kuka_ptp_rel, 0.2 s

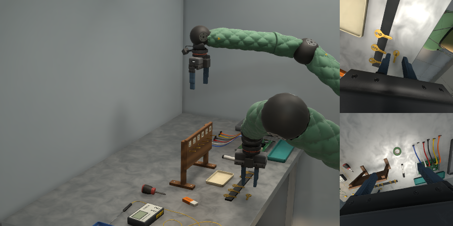R joints 124 14 -107 65 -57 97 -133, 884 1 333, 0 0 -100, 0 -100 0, 110. L joints -33 130 37 136 112 -65 -14, 534 251 52, 0 0 -100, -98 -21 0, 32. Torso joints 473. Camera -25 1736 803, 50 -82 -30, -85 -52 0

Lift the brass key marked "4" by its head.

; hold
